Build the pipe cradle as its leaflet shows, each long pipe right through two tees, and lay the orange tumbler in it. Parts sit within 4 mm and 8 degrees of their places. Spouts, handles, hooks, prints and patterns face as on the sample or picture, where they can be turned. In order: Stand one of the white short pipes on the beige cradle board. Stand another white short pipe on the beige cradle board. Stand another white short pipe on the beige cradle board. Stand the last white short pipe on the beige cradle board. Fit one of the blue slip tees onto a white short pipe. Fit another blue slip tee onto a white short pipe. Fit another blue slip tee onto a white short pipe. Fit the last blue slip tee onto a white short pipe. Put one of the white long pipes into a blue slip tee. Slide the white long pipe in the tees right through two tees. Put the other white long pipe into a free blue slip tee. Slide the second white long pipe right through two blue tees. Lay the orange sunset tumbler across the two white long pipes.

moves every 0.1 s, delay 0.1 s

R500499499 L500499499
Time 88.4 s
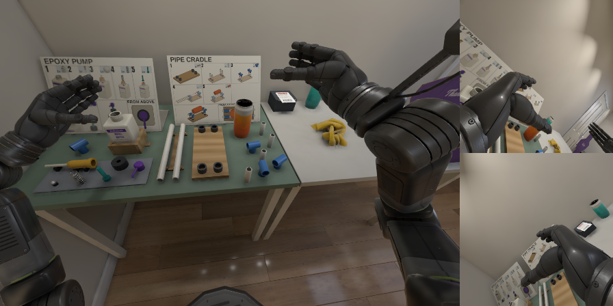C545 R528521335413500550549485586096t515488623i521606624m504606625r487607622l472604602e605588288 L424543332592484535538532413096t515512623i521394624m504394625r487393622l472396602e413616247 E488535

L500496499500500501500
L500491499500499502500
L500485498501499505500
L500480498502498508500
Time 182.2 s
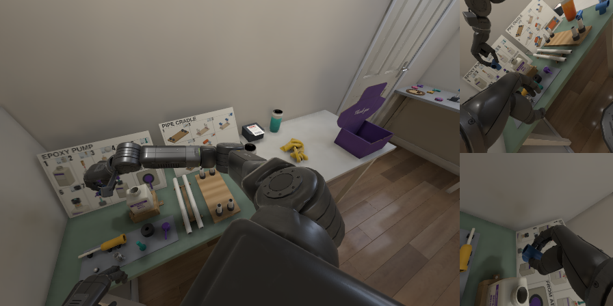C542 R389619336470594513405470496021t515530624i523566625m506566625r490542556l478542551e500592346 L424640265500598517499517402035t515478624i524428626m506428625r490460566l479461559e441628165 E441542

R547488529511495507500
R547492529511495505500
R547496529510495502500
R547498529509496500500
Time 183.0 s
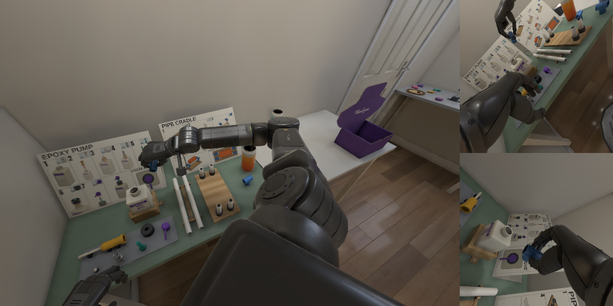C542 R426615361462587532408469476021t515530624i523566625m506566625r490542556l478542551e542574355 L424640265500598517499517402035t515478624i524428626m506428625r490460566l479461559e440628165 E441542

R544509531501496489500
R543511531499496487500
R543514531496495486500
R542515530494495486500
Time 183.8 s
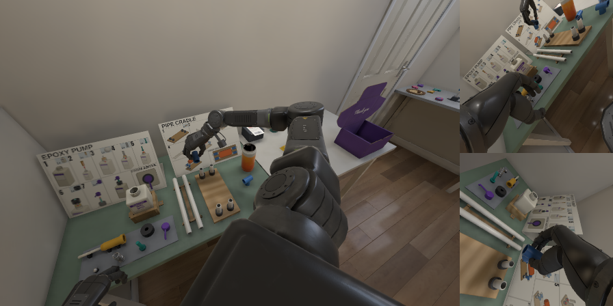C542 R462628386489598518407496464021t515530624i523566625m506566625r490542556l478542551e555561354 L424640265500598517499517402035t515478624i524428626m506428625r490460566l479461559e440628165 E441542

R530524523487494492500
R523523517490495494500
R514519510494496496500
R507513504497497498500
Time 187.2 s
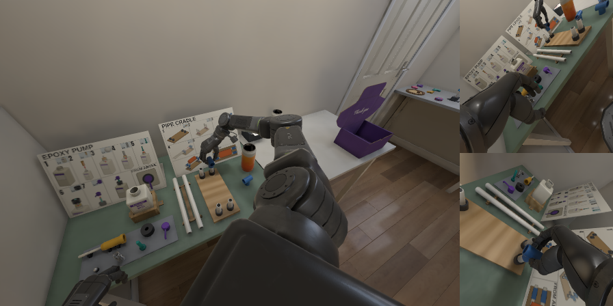C542 R475645396498600500410498457022t514529624i523566625m506566625r490542556l478542551e543572356 L424640266500598517499517402035t515478624i524428626m506428625r490460566l479461559e440628166 E441542

R500517498
R499517498
R500517498
R500517499
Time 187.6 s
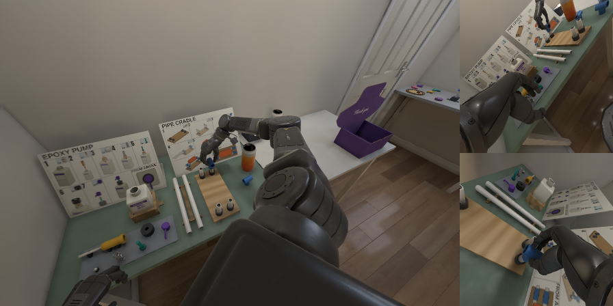C542 R475647396498600500410498457022t515529624i523566625m506566625r490542556l478542551e543573356 L424640266500598517499517402035t515478624i524428626m506428625r490460566l479461559e440628166 E441542

R499499500500500499500
hold
hold
hold
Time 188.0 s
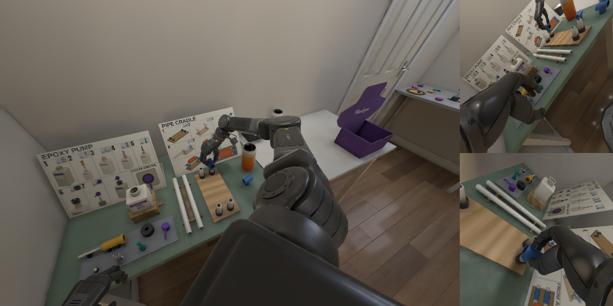C543 R475648395499600499410499457021t515530624i523566625m506566625r490542556l478542551e543573355 L424640265500599517499517401035t515478624i524428626m506428625r490460566l479461559e440628165 E441542

hold
hold
R500497498t502523492i499489497m500488496
Rt500504499i500498499m500498499
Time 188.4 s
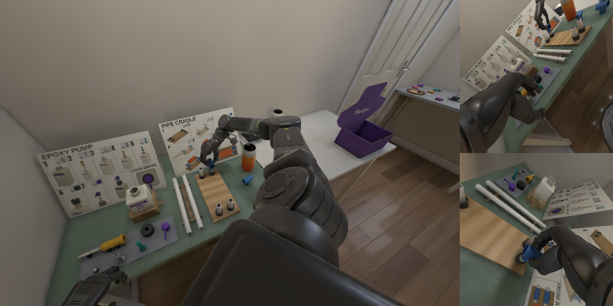C543 R475648395499600500410499457022t515530624i523566625m506566625r490542556l478542551e543573355 L424640265500598517499517402035t515478624i524428626m506428625r490460566l479461559e440628165 E441542

Rt500499500i500501500m500501500
Rt500499500i500501500m500501500
Rt500499500i500502500m500502500
Rt500498500i500503500m500502500
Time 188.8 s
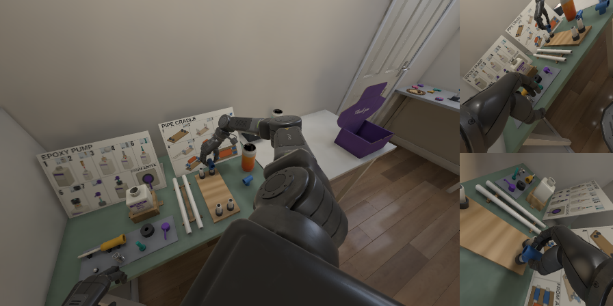C542 R475647395499600500410499457026t514527624i523568626m506568626r490542556l478542551e544573355 L424640265500598517499517402035t515478624i524428626m506428625r490460566l479461559e440628165 E441542

Rt500494500i500505500m500505500r500499502l500499501
Ri500502500m500503500r500499504l501497503
Rt501497500r500499503l501498505
Rr500499506
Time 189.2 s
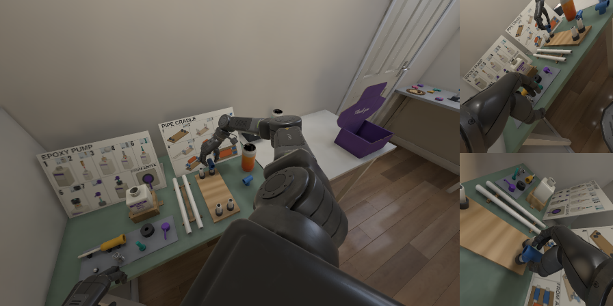C542 R475647395499600500410499457035t514522624i523572626m506572626r490541559l479539554e544573355 L424640265500599517499517402035t515478624i524428626m506428625r490460566l479461559e440628165 E441542

hold
Rr500500504l500500502
R500498499r500500502
Rr500500502l500500502
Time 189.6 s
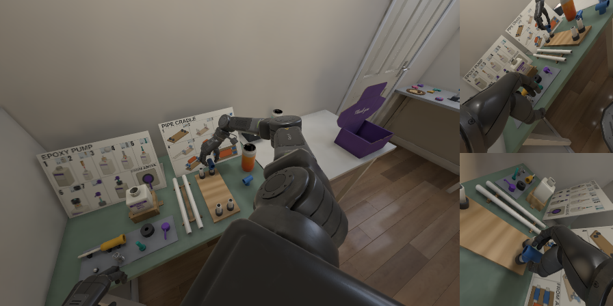C542 R475647395499600500410499457035t515522624i523571626m506572626r490540565l479539558e544573355 L424640265500598517499517402035t515478624i524428626m506428625r490460566l479461559e440628165 E441542

R500497499
R499495499l500500502
R499489499
R500482499
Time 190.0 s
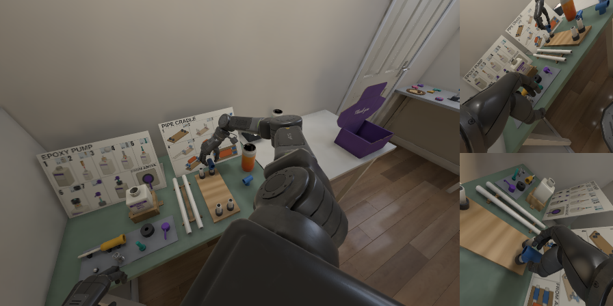C542 R475645394499600500410499457035t515522624i523571626m506572626r490540566l478539560e544572355 L424640265500598517499517402035t515478624i524428626m506428625r490460566l479461559e440628165 E441542

R500477499
R500477499
R499480499
R500485499
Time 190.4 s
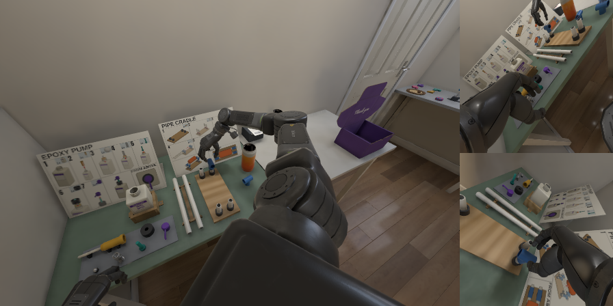C542 R475638394499600500410499457035t515522624i523571626m506572626r490540566l478539560e546569355 L424640265500598517499517402035t515478624i524428626m506428625r490460566l479461559e440628165 E441542

R499490499
R499495499
hold
R500499499
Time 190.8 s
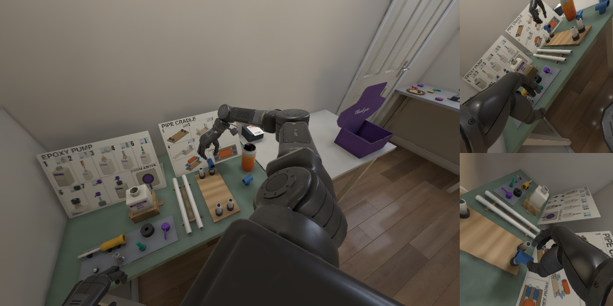C542 R475635394499600500410499457035t515522624i523571626m506572626r490540566l478539560e547567355 L424640265500598517499517402035t515478624i524428626m506428625r490460566l479461559e440628165 E441542

hold
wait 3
Re500505499
Re500510498
Re500514497
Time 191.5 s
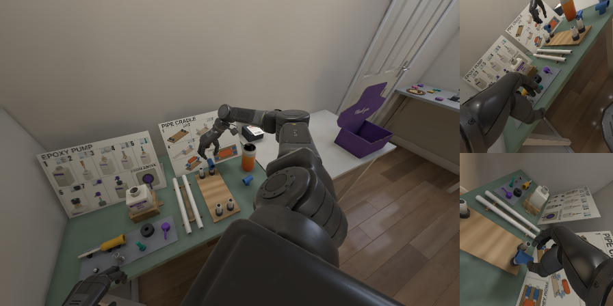C542 R475635394499600499410499457035t515522624i523571626m506572626r490540566l478539560e547569355 L424640265500598517499517402035t515478624i524428626m506428625r490460566l479461559e440628165 E441542

Re499515497
Re499517496
Re498517496
Re497518496
